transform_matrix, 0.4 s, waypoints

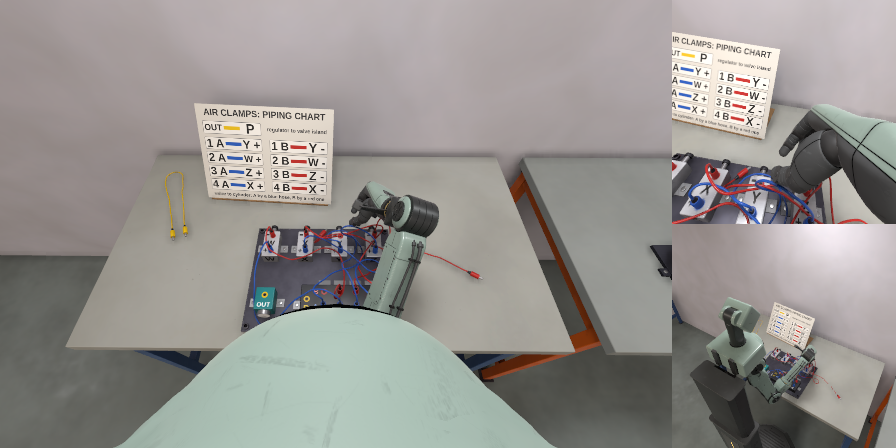R 577 -51 150, 8 46 -89, 98 -18 0, 9, tips 19 37 149, 21 76 150, 8 52 89, -13 48 80. Base. Head 0 56. Camera 101 0 811, 56 0 -83, 0 -100 0
matrix: 0.162 0.983 0.083 0.577 0.871 -0.182 0.456 -0.051 0.464 -0.002 -0.886 0.150; gripper: 0.009; thumb: 0.019 0.037 0.149; index: 0.021 0.076 0.150; middle: 0.008 0.052 0.089; ring: -0.013 0.048 0.080
base: 0.000 0.000 0.000
head: 0.001 0.977

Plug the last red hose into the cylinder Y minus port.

matrix: 0.162 0.983 0.082 0.566 0.867 -0.182 0.464 -0.052 0.471 -0.004 -0.882 0.157; gripper: 0.008; index: 0.020 0.076 0.150; ring: -0.013 0.048 0.079
